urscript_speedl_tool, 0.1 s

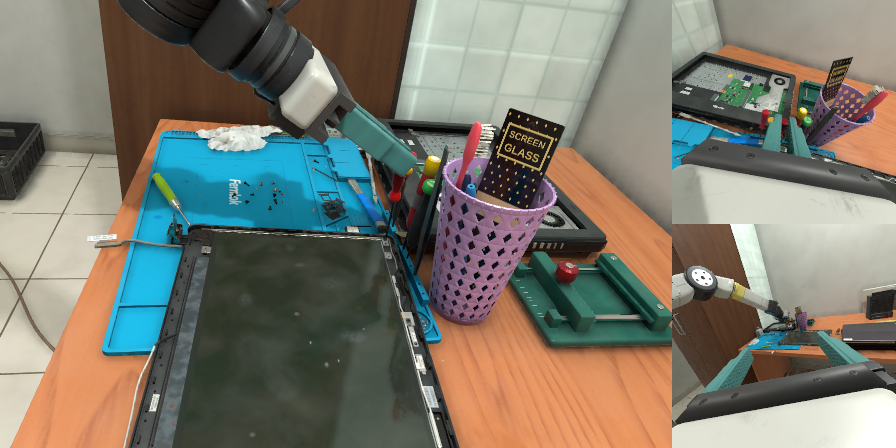R -541 87 94, 83 7 55, 55 -1 -84, 110. L 92 225 493, 81 57 14, 17 1 -99, 11. Camera 343, 6 54 84, 99 -12 0

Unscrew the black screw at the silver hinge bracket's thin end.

speedl(in_tool([0.000, 0.000, 0.000, 0.00, 0.00, 0.00]), a=5) # right
rq_move(0) # right
speedl(in_tool([-0.001, -0.001, -0.001, 0.55, 0.00, -0.41]), a=5) # left
rq_move(255) # left
